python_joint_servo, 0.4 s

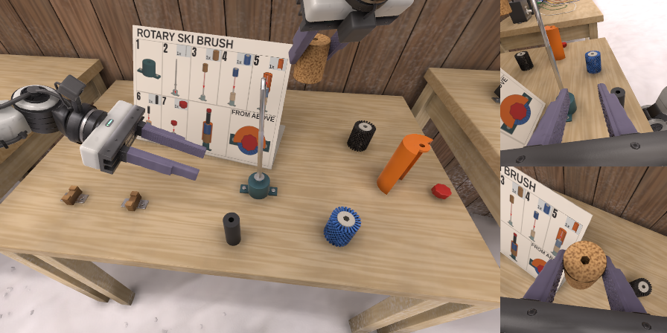R joints 117 28 -100 96 -99 66 -124, 605 -55 293, 63 19 -75, 29 -96 0, 54. L joints 69 68 -81 100 -30 58 94, 436 142 157, -1 -93 -37, -100 1 0, 45. Torso joints 259. Camera 148 8 486, 66 7 -75, 11 -99 0
right.servo_j([2.051, 0.490, -1.740, 1.668, -1.726, 1.144, -2.171])
right.gripper.move(0.054)
left.servo_j([1.213, 1.191, -1.407, 1.750, -0.524, 1.007, 1.646])
left.gripper.move(0.045)
torso.move(0.259)

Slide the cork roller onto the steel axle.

right.servo_j([2.198, 0.381, -1.638, 1.703, -1.590, 1.294, -2.065])
right.gripper.move(0.044)
left.servo_j([1.214, 1.192, -1.406, 1.751, -0.525, 1.007, 1.648])
